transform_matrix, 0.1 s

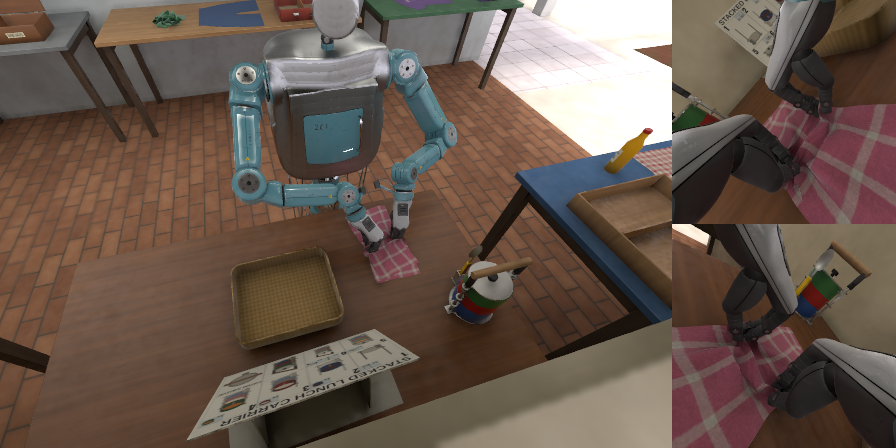R 440 46 815, 0 1 -100, 85 53 1, 0, tips 16 34 124, 21 48 125, 3 46 125. L 418 144 815, 1 -1 -100, -97 25 -1, 0, tips 21 -40 122, 20 -52 125, 5 -40 121. Base. Camera 958 -230 1664, -59 17 -79, 27 96 1
right matrix: -0.530 0.848 0.005 0.440 0.848 0.530 0.007 0.046 0.004 0.008 -1.000 0.815; gripper: 0.000; thumb: 0.016 0.034 0.124; index: 0.021 0.048 0.125; middle: 0.003 0.046 0.125
left matrix: -0.245 -0.969 0.009 0.418 -0.969 0.245 -0.010 0.144 0.007 -0.012 -1.000 0.815; gripper: 0.000; thumb: 0.021 -0.040 0.122; index: 0.020 -0.052 0.125; middle: 0.005 -0.040 0.121
base: 0.000 0.000 0.000

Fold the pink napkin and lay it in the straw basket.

right matrix: -0.527 0.850 0.000 0.440 0.850 0.527 -0.003 0.042 -0.002 -0.002 -1.000 0.826; thumb: 0.018 0.060 0.114; index: 0.019 0.031 0.117; middle: 0.005 0.039 0.120
left matrix: -0.245 -0.969 -0.001 0.417 -0.969 0.245 -0.001 0.146 0.002 0.001 -1.000 0.827; thumb: 0.018 -0.059 0.114; index: 0.020 -0.034 0.117; middle: 0.005 -0.038 0.120
